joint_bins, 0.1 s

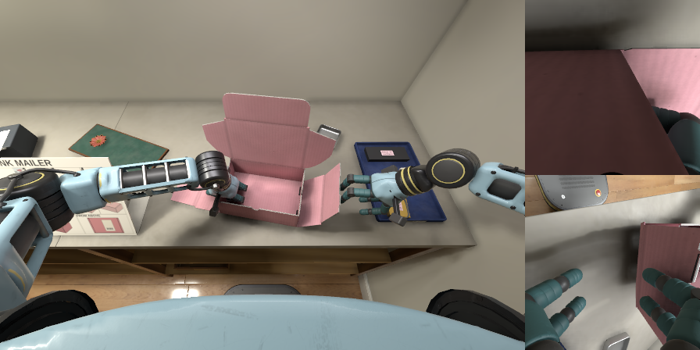R joints 62 89 -87 127 100 -48 -51, 358 -239 97, 11 51 -85, 18 84 52, 64, tips 19 -40 124, 19 40 124, -19 40 124, -19 -40 124. L joints 57 39 -90 108 -134 74 152, 431 105 -3, 23 -2 -97, 23 97 3, 0, tips 19 7 106, 19 -5 105, -19 -5 106, -19 8 107. Torso joints 770. Base. Head 0 58. Camera 119 -4 606, 53 0 -85, 0 -100 0

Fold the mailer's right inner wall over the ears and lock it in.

129 122 130 130 123 127 138 146 128 128 128 128 128 128 128 128 128 128 128 128 128 128 128 128 128 128 128 0 128 128 128 128 128 128 128 128 128 128 128 128 128 128 128 128 128 128
